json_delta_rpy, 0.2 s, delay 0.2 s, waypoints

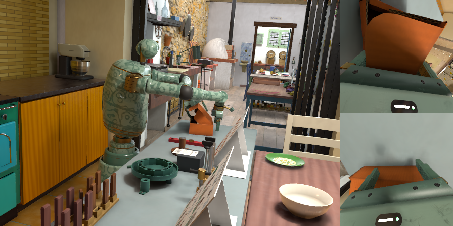R 638 -19 839, -2 25 -97, 5 -97 -25, 100. L 518 58 890, 57 -2 -82, 82 -2 57, 110. Base. Camera 413 -2219 1372, -4 98 -21, 100 6 7

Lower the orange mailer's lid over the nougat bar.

{"right": {"position": {"x": 1.2, "y": -1.0, "z": 0.4}, "rotation": {"roll": 0.0, "pitch": -0.6, "yaw": -0.1}}, "left": {"position": {"x": -17.2, "y": 0.9, "z": 12.3}, "rotation": {"roll": -4.4, "pitch": 18.0, "yaw": -2.7}}, "base": {"forward": 0.0, "left": 0.4, "turn_left": 0.0}}
